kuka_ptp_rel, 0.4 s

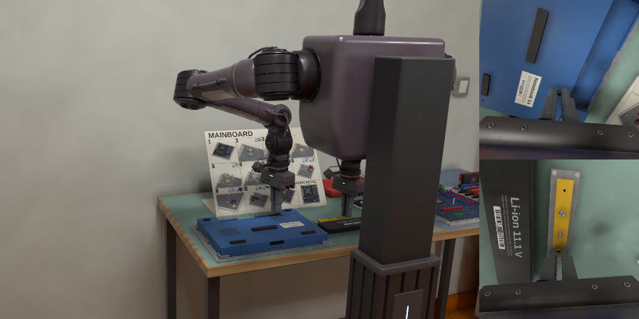R joints 84 46 -123 110 -55 -16 50, 371 -205 21, 0 0 -100, 99 17 0, 7. L joints 79 25 -107 108 -72 -16 96, 364 62 71, 0 0 -100, 97 25 0, 7. Torso joints 801. Base. Camera -906 702 570, 90 -36 -24, -37 -93 2

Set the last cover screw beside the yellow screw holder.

R: PTP_REL {A1 -0.20, A2 -0.10, A3 -0.13, A4 -0.31, A5 0.31, A6 0.05, A7 -0.72}
R: GRIP(22.2)
L: GRIP(0.2)
